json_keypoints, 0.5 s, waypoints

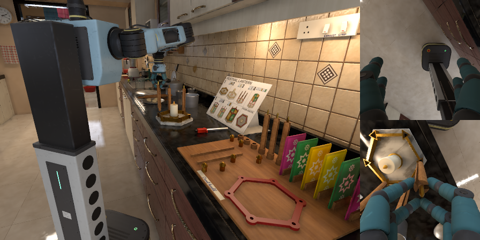R 514 -125 220, 0 -1 -100, -16 99 -1, 15, tips 18 -14 131, 19 18 131, -19 6 127, -19 -6 127. L 378 252 359, 0 0 -100, 0 -100 0, 112, tips 19 66 131, 19 -66 131, -19 -66 131, -19 66 131. Base. Camera -618 -666 415, 89 32 -32, 34 -94 1
{"right": {"points": [514.3, -123.9, 339.9, 516.9, -142.3, 220.0, 511.2, -107.5, 219.7], "thumb": [18.5, -13.9, 130.5], "index": [18.6, 17.6, 130.8], "middle": [-18.6, 5.7, 127.0], "ring": [-18.6, -5.5, 127.2]}, "left": {"points": [378.4, 251.9, 479.0, 378.2, 185.8, 359.2, 378.1, 317.5, 358.8], "thumb": [18.6, 66.1, 131.0], "index": [18.6, -66.1, 131.0], "middle": [-18.6, -66.1, 131.0], "ring": [-18.6, 66.1, 131.0]}, "base": [0.0, 0.0, 0.000]}

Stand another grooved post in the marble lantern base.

{"right": {"points": [511.4, -127.7, 305.9, 512.1, -136.6, 185.7, 509.8, -116.2, 186.0], "thumb": [18.5, 0.1, 125.5], "index": [18.6, -6.3, 120.6], "middle": [-18.6, -5.1, 120.9], "ring": [-18.6, 5.6, 120.9]}, "left": {"points": [378.4, 252.2, 478.9, 378.4, 186.0, 359.0, 378.3, 317.7, 358.7]}, "base": [0.0, 0.1, 0.000]}
